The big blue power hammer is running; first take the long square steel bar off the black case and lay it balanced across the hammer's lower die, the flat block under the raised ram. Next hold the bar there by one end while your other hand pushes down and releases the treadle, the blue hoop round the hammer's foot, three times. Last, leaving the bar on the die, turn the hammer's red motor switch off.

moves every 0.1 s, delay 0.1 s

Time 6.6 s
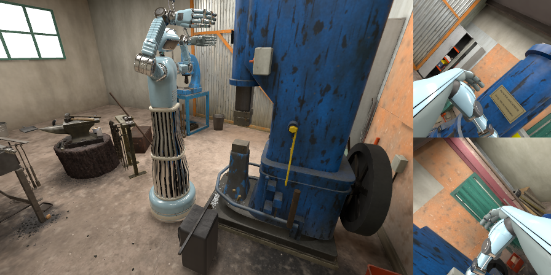C524 R499457537585514550550502414108t516523626i525655627m507655627r489656622l472656603e420512510 L502470691545508411411503455108t516477626i525345627m507345627r489344622l472344603e449530756

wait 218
Rr500498501
Rr499479504l501490507
Rr500432492l504453517
Ri501500500r501418466l508417497
Rr502435448l507420461
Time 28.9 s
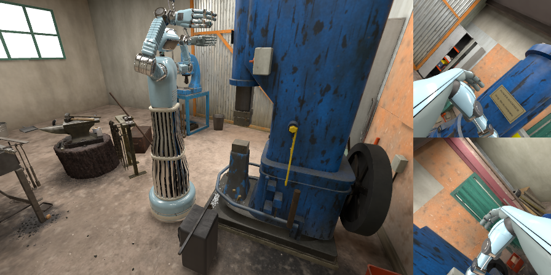C524 R499457537585513550550502414108t516523626i525655627m507655627r488592615l476608619e420512510 L502470691545508411411503455108t516477626i525345627m507345627r489344622l472344603e449530756

Rr502472462l504452447
Rr501494482l501487461
Rr501498493l500498485
Rt500500499r500498496l501500495
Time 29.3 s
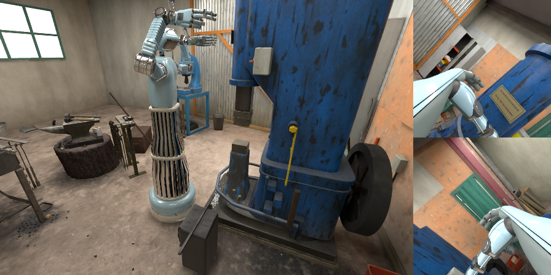C524 R499457537585514550550502414108t516523627i526655627m507655627r490565575l479561565e420512510 L502470691545508411411503455108t516477626i525345627m507345627r489344622l472344603e449530756

R501502499502500499500t500509501i500489500m500489500r500498496l501500497 L501503499500500501500t500493501i500511500m500511500r500511500l500506503
R503507497505499496500t500512500i500488500m500488500 L503508496502501503500t500491502i500512500m500512500r500512500l500509503
R506513495508499492500t500512500i500488500m500488500l501500499 L505514493503501506500t500489500i500512500m500512500r500512500l500511502
R508517493511498490500t500511500i500488500m500488500 L507518491503502507500t500490500i500512500m500512500r500512500l500512500
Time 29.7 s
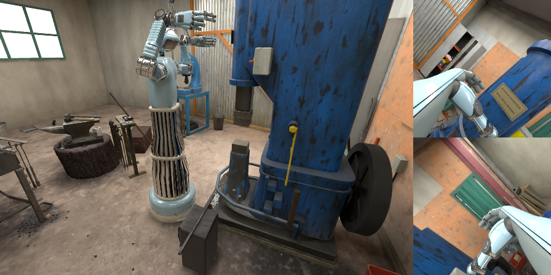C524 R500460536585504552551505414093t516534627i526643627m506644627r490563572l479561562e424520509 L503474689544512411410499456096t516469628i525356627m506356627r489356622l472354607e449530756

R508519492512498489500t500509501i500488500m500488500 L508522490504502508500t500488500i500512500m500512500r500512500l500511499
R508520493513498488500t500506501i500488500m500488500 L508526490505502510500i500512500m500512500r500512500l500511499
R508521493514498488500t500504499i500488500m500488500 L508528489505503511500i500512500m500512500r500512500l500511499
R508522492514498488500t500504498i500489500m500489500 L509529489505503510500t500495498i500511500m500511500r500511500l500506500
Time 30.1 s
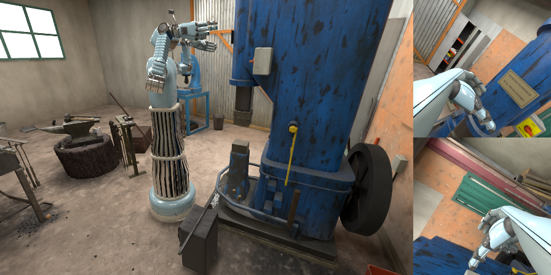C524 R503467533582478553556512418071t516541628i526628627m506629627r490563572l479561562e432541511 L506486684538524411410489459071t516459628i525371627m506371627r489371622l473369606e448529757

R508522492513498488500t500506500i500495500m500495500 L509530489505503510500t500494500i500505500m500505500r500505500l500505500
R507523492513497488500t500511500i500497500m500496500 L509530489505503510500t500489500i500503500m500504500r500503500l500504500
R506523492514497488500t500512500 L508530490504503510500t500488500
R505523491514497488500t500501500i500498500 L507531491504504510500t500499500i500503500
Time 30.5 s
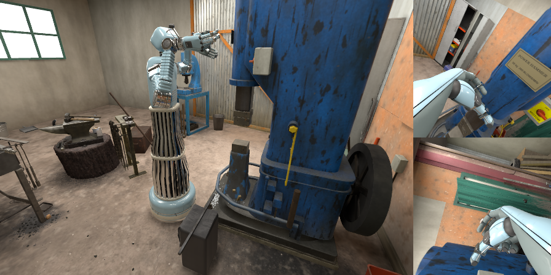C524 R506476528573453549562517423054t516551628i526622627m506622627r490563572l479561562e436563520 L510500679529535411410478462054t516448628i525378627m506378627r489377622l473375606e447528757

R504523491513497488500t500505500i499494499m500494499r500500497l501500498 L507531491504504510500t500494501i500507500m500504500
R503524491513497488500t500502500i500499500m500499500r500500499l501500500 L507531492504504509500t500498500i500501500m500501500
R503524491514497488500t500511500i500496500m500496500r500500497l501500498 L506531492504504509500t500490500i500504500m500502500
R502523491514496488500t500501500i500502501m500503501r500500501l500500502 L506532493504504509500t500500499i500496500m500498500
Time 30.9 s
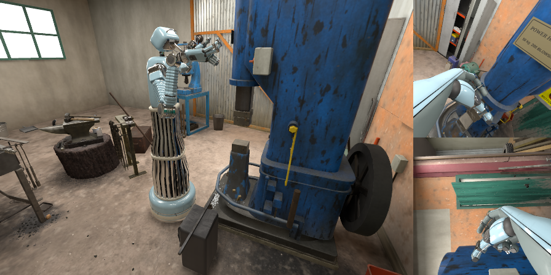C524 R507486524560431540569520431046t516556628i525619627m506619627r491563570l480561561e438583536 L513514675517544412412467466046t516444628i525382627m506381627r489377622l473375606e447528757

R502524490513496489500t500501499i500502500 L505533494504504508500t500499499
R501524489513496489500t500498500 L504533493503505507500
R500524490514496488500 L503532493503505507500i500499500
R499524490514496488500l501500500 L503532494502505506500
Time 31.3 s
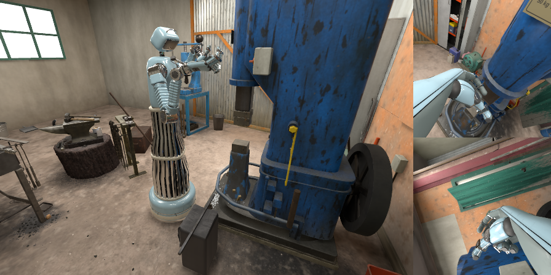C524 R507496519544414527577520440047t516557628i525621627m506621628r491563572l479561563e436595553 L514530672505550414414458471047t516442627i525379627m506379627r489377622l473375606e447530757

R499524490513495489500 L503533494502505506500t500501500
R498523489513495489500 L502533494502505506500
R498523489514495489500 L501533493502505504500
R498523489514495489500 L501533492502505503500
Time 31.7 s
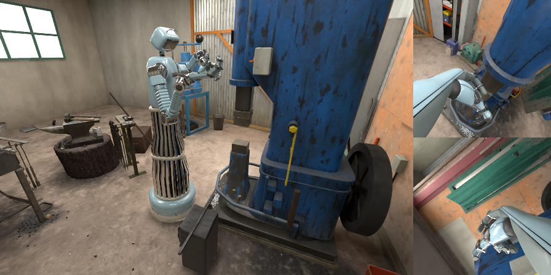C524 R505506513526404511585517450048t516557628i526621627m506621628r491563572l479561563e432601565 L515545669493552415415452477047t516442627i525379627m506379627r489377622l473375606e447536756

R497523490514495489500 L501533491502505503500
R496522490514495489500 L501532490502506502500
R496521489514495490500 L501531488501506501500
R496521489514495490500 L501531487501505500500
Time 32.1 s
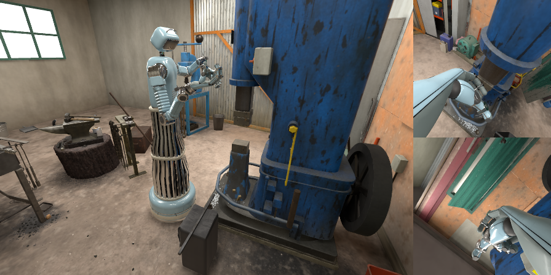C524 R503516508509401491591512460048t516557628i526621627m506621628r491563572l479561563e427604572 L515560665484554417415450484047t516443627i525379627m506379627r489377622l473375606e449542755

R496520490514494490500 L501530484501505499500
R495520490515494491500 L501528482501506497500
R494519489515495491500 L502526480502506496500
R494518490515495491500 L502525478502505495500
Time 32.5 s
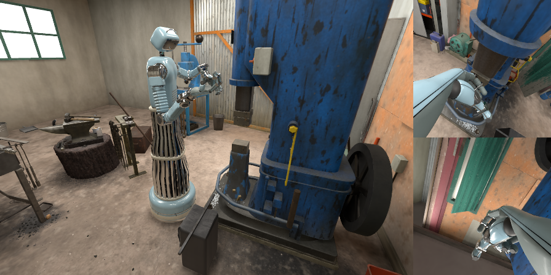C524 R500524502497404471595507469048t516557628i526621627m506621628r491563572l479561563e423605573 L515571658479556420413452490047t516443627i525379627m506379627r489378622l473375606e451549752

R494518490515494492500 L502523475501505494500
R494518490515494492500 L501521473502506493500
R493517490514494491500e480500491 L500519472502506491500
R493517490514494491500e464497473 L499516470502505491500
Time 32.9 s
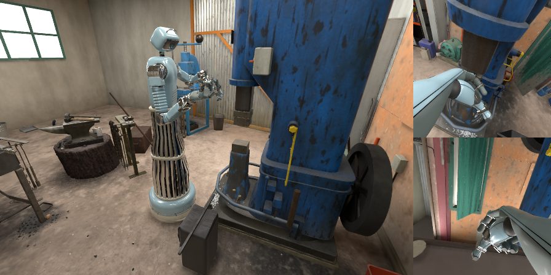C524 R497533497487416447598498479048t516557628i526621627m506621628r491563572l479561563e417606574 L516583645477561424407463498047t516443627i525379627m506379627r489378622l473375606e456563744

R492518489515494492500e465494473 L498513468503504490500
R492517490515493491500e474494482 L498511468503504489500
R493518490515493491500e480496489 L498510470503505490500
R492517491514493491500e482496491 L498508471503505490500
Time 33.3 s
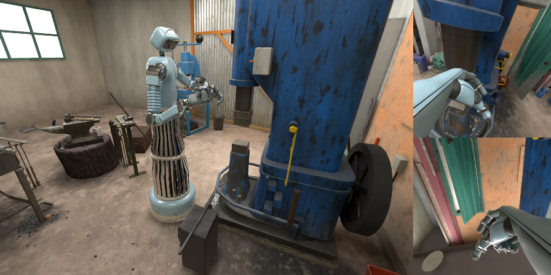C524 R493542491483433428599489488048t516557628i526621627m506621628r491563572l479561563e405604566 L515589631482567428403478504047t516443627i525379627m506379627r489378622l473375606e461574734

R491517491514494492500e486497497 L497506470503504489500
R491517491515494492500 L496505469502504489500
R491517491515494491500 L497505470502504489500
R491517492515494491500 L497505471503504489500
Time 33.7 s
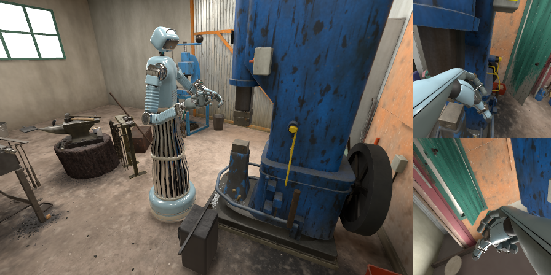C524 R489551486483453413597477493048t516557628i526621627m506621628r491563572l479561563e400603567 L514591618489573432401495510047t516443627i525379627m506379627r489378622l473375606e463583722

R491518492515494491500e489499501 L496504471503504490500
R491518491515494491500e488498500 L496504471502504490500
R490517491515494491500e492499504 L495504471502504489500
R490517493515494491500e492500505 L495504471503504489500
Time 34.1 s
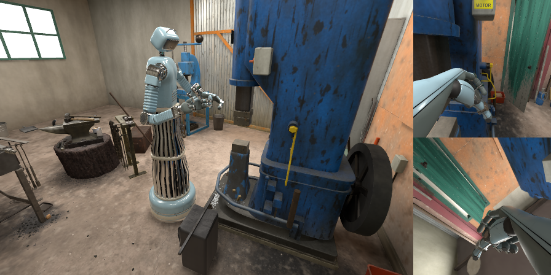C524 R486559482486474404594467496048t516557628i526621627m506621628r491563572l479561563e397603567 L513593606496576435402509516047t516443627i525379627m506379627r489378622l473375606e464587714

R490517493514495492500 L496503472502504490500
R490517492515495492500 L496503472502505489500
R490516492515495491500 L495503472502505489500e501505481
R490516492515495492500 L494503472502504489500e501504481
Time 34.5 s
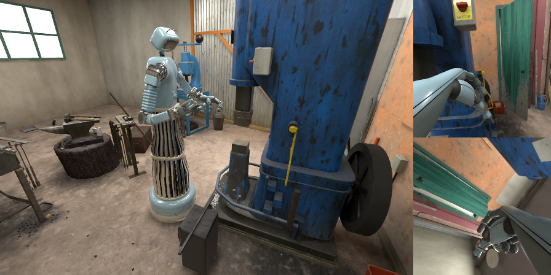C524 R481569478494501400588454494048t516557628i526621627m506621628r491563572l479561563e392602569 L511595592506579439407526524047t516443627i525379627m506379627r489378622l473375606e465592702

R490516493515494492500 L495504473502504490500e501505481
R490516492515494492500 L494504473502504490500e500505481
R490516492516495492500 L494503474502505489500
R489516492516495492500 L494503474502505489500
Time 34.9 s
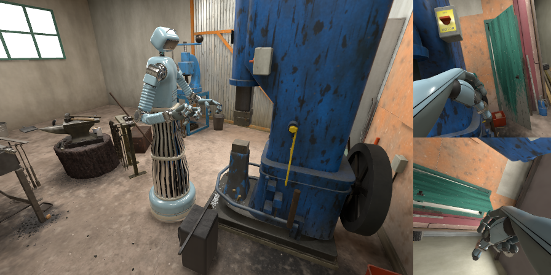C524 R477577475504525403583445489048t516557628i526621627m506621628r491563572l479561563e384599566 L509597580516579441414541531047t516443627i525379627m506379627r489378622l473375606e465594693

R489516493515495492500 L494504475502504490500
R490515493515495492500 L493503475502504490500
R490516492516495493500 L494503476502505490500e502500484
R490516492516495493500 L494503478501505491500e503499486
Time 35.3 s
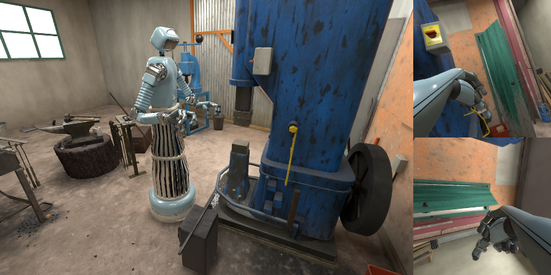C524 R473586472516546413577438481048t516557628i526621627m506621628r491563572l479561563e377595563 L507599568524578442424552539047t516443627i525379627m506379627r489378622l473375606e465595685

R490515493516495492500 L494503481501504492500e501500486
R490515493516496492500 L495503483501503492500e500500487
R490515492515496493500 L496502485501503493500
R490513493514496493500 L496502487501503494500
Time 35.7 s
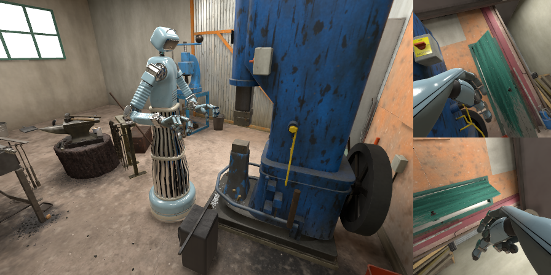C524 R469593469528563428570435471048t516557628i526621627m506621628r491563572l479561563e372590559 L505600560531575442433561544047t516443627i525379627m506379627r489378622l473375606e465595679

R491512494513496494500 L497502489501502495500
R493511495511497495500 L497501491501502496500
R494509496510497496500 L498500493
R495507497508498497500 L499501497500500499500
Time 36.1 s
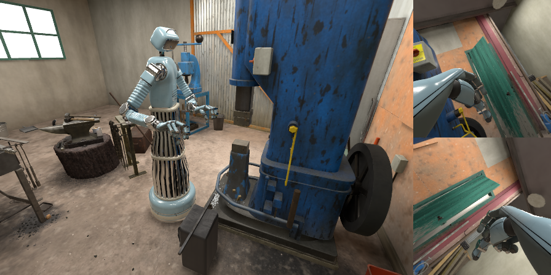C524 R466599467538572442567435463048t516557628i526621627m506621628r491563572l479561563e368586556 L504600556534574442438564546047t516443627i525379627m506379627r489378622l473375606e465595676

R497505498505499498500 L500500500
hold
R500500500
R500499500500500500500
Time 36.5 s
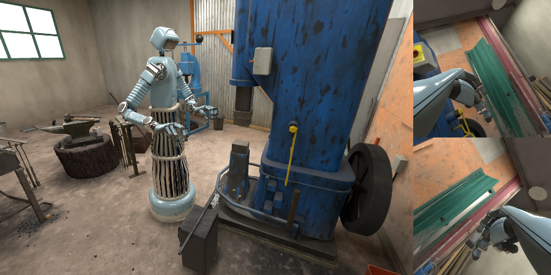C524 R466600466540574446566436460048t516557628i526621627m506621628r491563572l479561563e367585555 L504600556534574442439564546047t516443627i525379627m506379627r489378622l473375606e464595676

hold
hold
R500502501 L500502501
R500505501e500506501 L500505501e502505501
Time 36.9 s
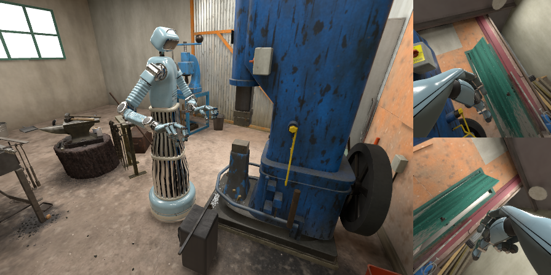C524 R465601466540574446566436460048t516557628i526621627m506621628r491563572l479561563e367585555 L504601556534574442439564546047t516443627i525379627m506379627r489378622l473375606e464595676

R500510501e500510500 L500510500e503510500
R500514500e500514500 L500514500e501515500
R500517500e500517500 L500517500e500519500
R500521501e501520501 L500521501e500521500
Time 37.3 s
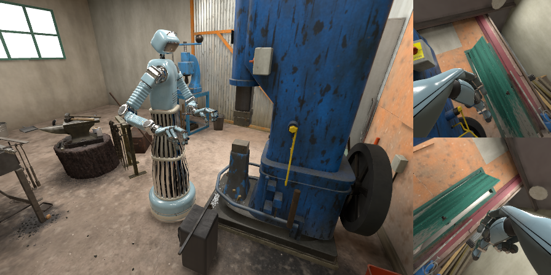C524 R465607466540574446566436460048t516557628i526621627m506621628r491563572l479561563e367591555 L504607556534574442439564546047t516443627i525379627m506379627r489378622l473375606e465602676

R500524501e502522502 L500524501e499522500
R500525500e503522502 L500525500e498522500
R500521500e501520500 L500522500e499521500
R500519500e500518500 L500520500e501521500
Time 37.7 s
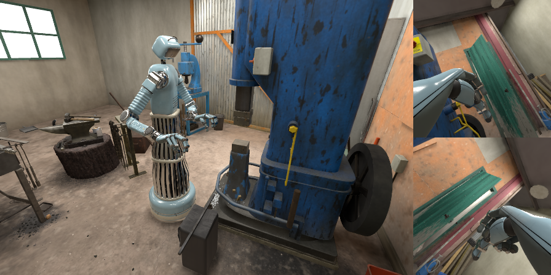C524 R466618466540574446566436460048t516557628i526621627m506621628r491563572l479561563e368601556 L504618556534574442439564546047t516443627i525379627m506379627r489378622l473375606e464611676

R500519500e500518500 L500520501e501521500
R500518500e500518500 L500518501e501521501
R500519501e500519500 L500519500e501521500
R500519501e500519500 L500519500e502521500
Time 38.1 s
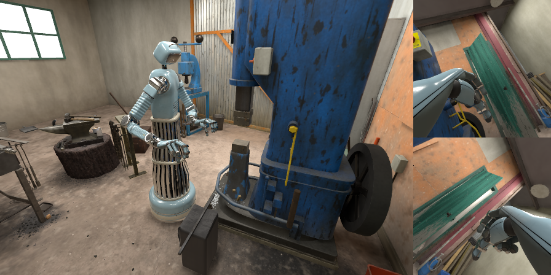C524 R466626466540574446566436460048t516557628i526621627m506621628r491563572l479561563e368609556 L504627556534574442439564546047t516443627i525379627m506379627r489378622l473375606e465621676

R500520500e501519500 L500520500e502521500
R500519500e501518500 L500520501e501521501
R500520500e501519501 L500520501e500521501
R499520501e501519501 L500519500500500501500e501521500
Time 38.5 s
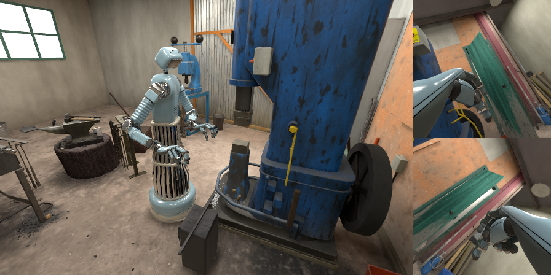C524 R466635466540574446566436460048t516557628i526621627m506621628r491563572l479561563e369618556 L504636556534574442439564546047t516443627i525379627m506379627r489378622l473375606e465630676

R499519501e500518501 L500519500e502521500
R500519500e501518501 L500520500e501522500
R500519500e502519501 L500519501e501522500
R500520500e502519501 L500519500e502522500
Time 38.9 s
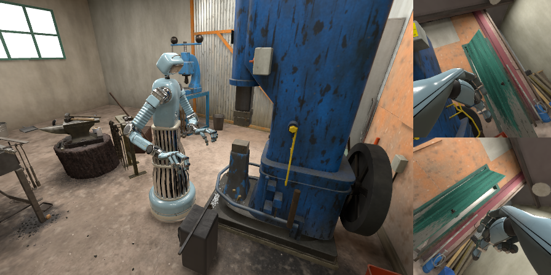C524 R465644466540574446566436460048t516557628i526621627m506621628r491563572l479561563e369626556 L504645556534574442438564546047t516443627i525379627m506379627r489378622l473375606e466640676

R500520501e501519501 L500520500e502522500
R500520501e501519501 L500520500e502522500
R500520500e502519501 L500520501e501522501
R500519500e502518501 L500520501e501522501
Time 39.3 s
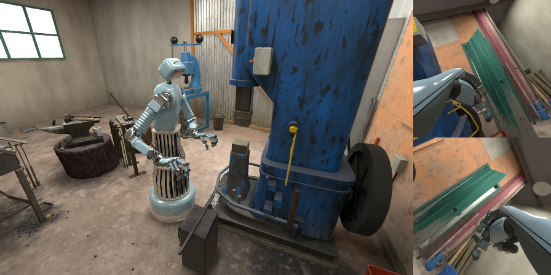C524 R465654466540574446566436460048t516557628i526621627m506621628r491563572l479561563e370634557 L504654556534574442438564546047t516443627i525379627m506379627r489378622l473375606e466650676

R500519500e502518501 L500519500e502522500
R500519501e502518501 L499519500e502522500
R500518501e502518501 L499519500e502522500
R500518500e502517501 L500519500e502522500
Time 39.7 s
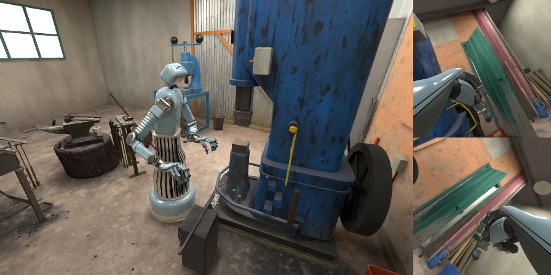C524 R465662467540574446566436460048t516557628i526621627m506621628r491563572l479561563e371642558 L504663556534574442438564546047t516443627i525379627m506379627r489378622l473375606e467660676

R500517500e501517500 L500517500e502522500
R500514500e500515500 L500513500e504522500
R500509500e500511500 L500508501500500499500e504515500
R500504500e500505500 L500504501e502507500
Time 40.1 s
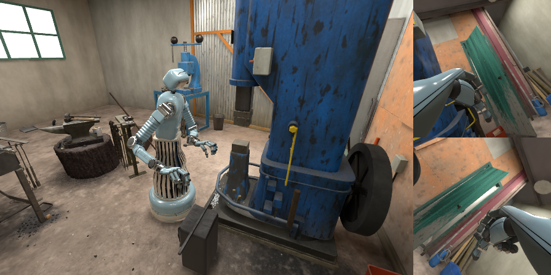C524 R466668466540574446566436460048t516557628i526621627m506621628r491563572l479561563e371648558 L504668556534574442438564546047t516443627i525379627m506379627r489378622l473375606e468667675

Re500501500
L500501500
hold
hold
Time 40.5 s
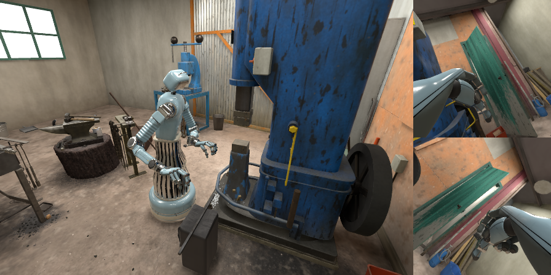C524 R466669466540574446566436460048t516557628i526621627m506621628r491563572l479561563e371649558 L504669556534574442439564546047t516443627i525379627m506379627r489378622l473375606e469669675

hold
hold
R500502501 L500502500
R500505501e501504501 L500506500e500506500
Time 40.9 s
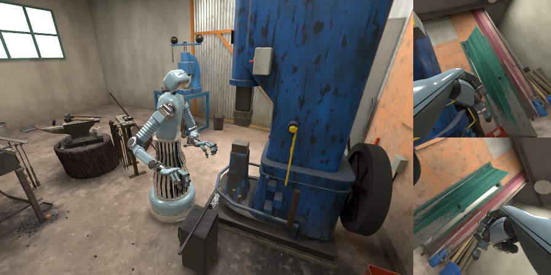C524 R466669466540574446566436460048t516557628i526621627m506621628r491563572l479561563e371649558 L504669556534574442439564546047t516443627i525379627m506379627r489378622l473375606e469669675

R500510500e501508500 L500510501e500511500
R500514500e501512500 L500514501e501516500
R500517501e502515501 L500517500e502520500
R500521501e503518502 L500522500500500501500e501523500
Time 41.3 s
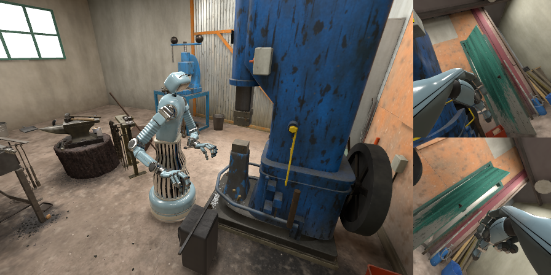C524 R465675467540574446566436460048t516557628i526621627m506621628r491563572l479561563e371654558 L504676556534574442439564546047t516443627i525379627m506379627r489378622l473375606e469676675

R500524500500500501500e504519502 L500525500e499524500
R500525500e505519502 L500525500e499524500
R500522500e504518501 L500522500e501523500
R500519500e503517501 L500520500e502523500
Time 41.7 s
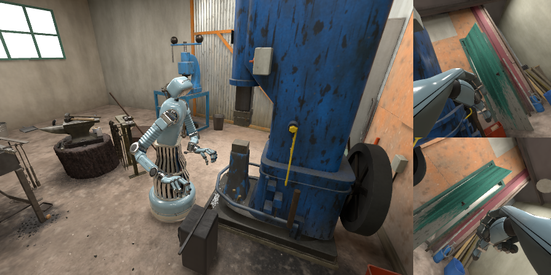C524 R466686466539574446566436460048t516557628i526621627m506621628r491563572l479561563e373662559 L504687556533574442438563546047t516443627i525379627m506379627r489378622l473375606e469686675

R500519500e503516501 L500519501e502523500
R500520500e503517501 L500520501e501523500
R500521500e504517502 L500521500e501523500
R500520501e503516502 L500520500e501523499
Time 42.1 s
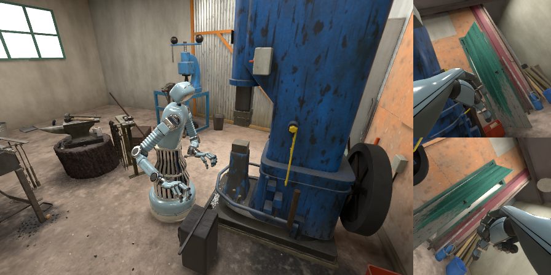C524 R466694466539575446566437460048t516557628i526621627m506621628r491563572l479561563e374668559 L504695556533575442438563546047t516443627i525379627m506379627r489378622l473375606e470694675

R499520500e503516502 L500520500e501523500
R499519500e503516502 L500519500e502523500
R500520500e504517502 L500520500e502523500
R500520500e504516502 L500520500e501523500
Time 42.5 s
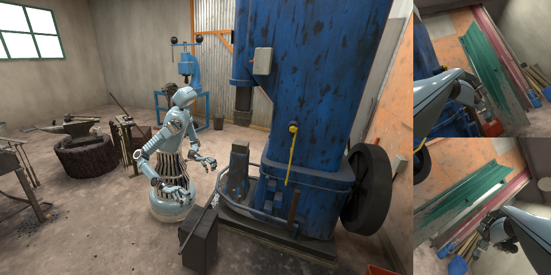C524 R465704466539575446566437460048t516557628i526621627m506621628r491563572l479561563e376677560 L504705556533575442438563546047t516443627i525379627m506379627r489378622l473375606e470707675

R500519500e504515501 L499519500e501523500
R500519501e504516502 L499519500e501523500
R500519501e504516502 L500519501e502523500
R500519500e504516501 L500519501e502523500
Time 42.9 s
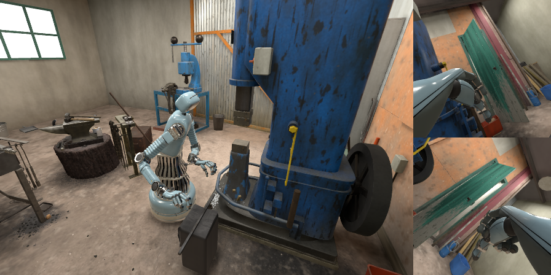C524 R465713467539575446566437460048t516557628i526621627m506621628r491563572l479561563e378684561 L504714556533574442438564546047t516443627i525379627m506379627r489378622l473375606e471717675

R500520500e505516501 L500520500e501523500
R500520500e505516502 L500520500e500523499
R500520500e505517502 L499520500e500523499
R500519500e505516502 L499519500e501523499
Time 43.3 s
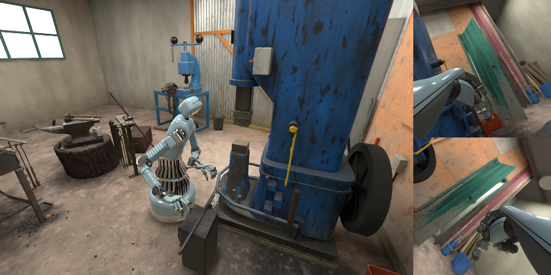C524 R465722466539575446566437460048t516557628i526621627m506621628r491563572l479561563e380692562 L504723556533574442438563546047t516443627i525379627m506379627r489378622l473375606e471728675

R500520500e505516502 L500519500e501523499
R500520501e505516502 L500520500e501523500
R500520500e505516502 L500520500e501522500
R500518500e505515501 L500518500e501521500
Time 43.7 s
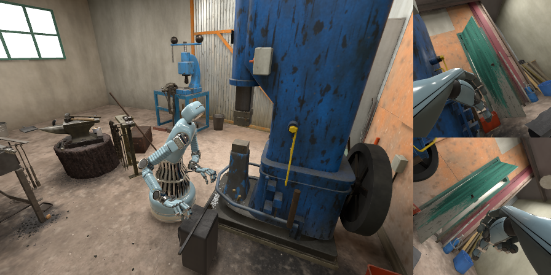C524 R465731466539575446566437460048t516557628i526621627m506621628r491563572l479561563e382699562 L504732556533574442438564546047t516443627i525379627m506379627r489378622l473375606e472738674

R500516500e504514501 L500516500e501521499
R500512500500500499500e503512502 L500512500500500499500e502521498
R500508501e502509501 L500508500e502516499
R500504501 Le501507500
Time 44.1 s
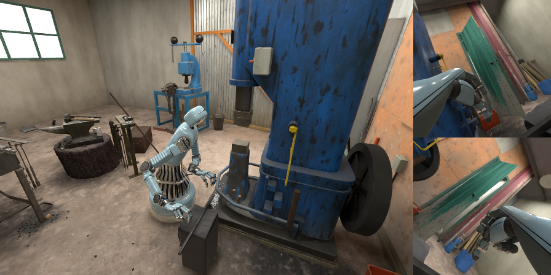C524 R466737467540574446566436460048t516557628i526621627m506621628r491563572l479561563e384704563 L504737556534574442439564546047t516443627i525379627m506379627r489378622l473375606e472747674

R499501500 L500500501
hold
hold
L500501500
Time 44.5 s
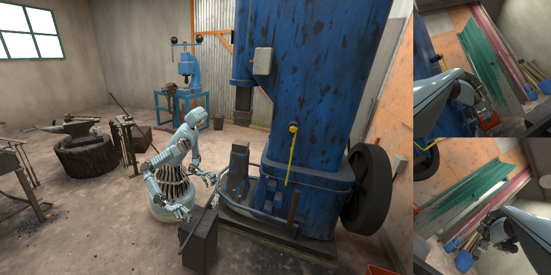C524 R465737466540574446566436461048t516557628i526621627m506621628r491563572l479561563e384704563 L504737556534574442439564546047t516443627i525379627m506379627r489378622l473375606e472747674

hold
hold
hold
hold
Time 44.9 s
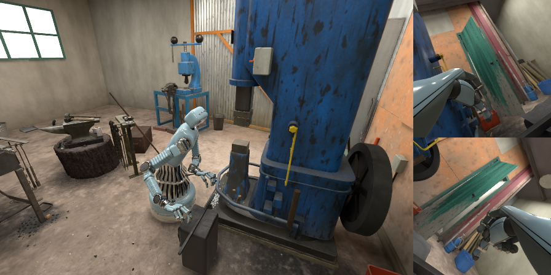C524 R465737466540574446566436460048t516557628i526621627m506621628r491563572l479561563e384704563 L504737556534574442439564546047t516443627i525379627m506379627r489378622l473375606e472747674

hold
hold
hold
hold
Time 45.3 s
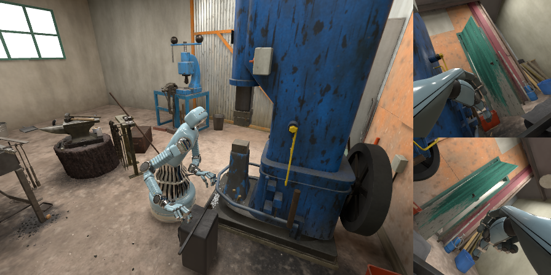C524 R465737466540574446566436460048t516557628i526621627m506621628r491563572l479561563e384704563 L504737556534574442439564546047t516443627i525379627m506379627r489378622l473375606e472747674

hold
hold
hold
hold
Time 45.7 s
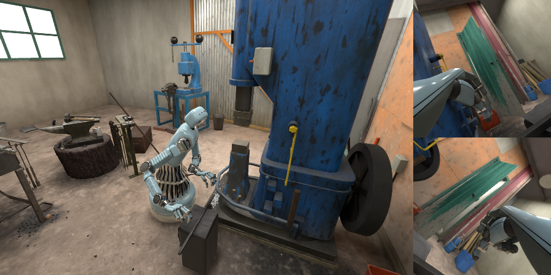C524 R465737466540574446566436460048t516557628i526621627m506621628r491563572l479561563e384704563 L504737556534574442439564546047t516443627i525379627m506379627r489378622l473375606e472747674

hold
hold
hold
hold
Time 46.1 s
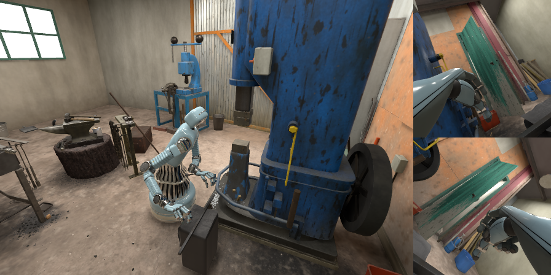C524 R465737466540574446566436460048t516557628i526621627m506621628r491563572l479561563e384704563 L504737556534574442439564546047t516443627i525379627m506379627r489378622l473375606e472747674

hold
hold
hold
hold
